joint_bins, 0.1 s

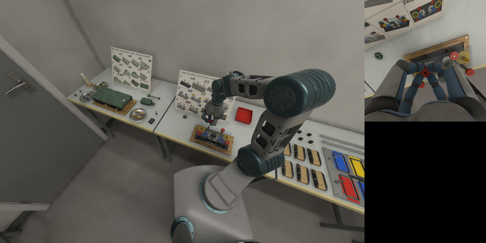R joints 59 -76 7 123 0 50 -163, 441 -50 141, 0 0 -100, -100 0 0, 19, tips 0 -18 158, 19 0 157, 0 20 158, -19 0 157. Torso joints 573. Base. Camera 11 158 755, 58 -4 -82, -7 -100 0

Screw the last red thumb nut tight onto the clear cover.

128 128 128 128 128 128 128 7 128 128 128 128 128 128 128 128 128 128 128 128 128 128 128 128
